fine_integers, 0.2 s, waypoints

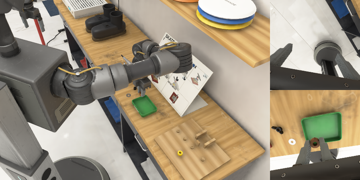R 443 -334 100, 0 0 -100, -58 -82 0, 23. L 509 376 305, 0 0 -100, 0 -100 0, 110. Base. Camera -386 -660 1024, 64 28 -71, 40 -92 -1
44325,-33351,10037,-29911,9521,-7,2277,50946,37568,30497,31408,-2,-13,11000,0,0,0

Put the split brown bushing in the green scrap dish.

42069,-35658,8096,-29948,9516,83,1506,50930,37631,30491,31414,-2,-4,11000,-1,0,3
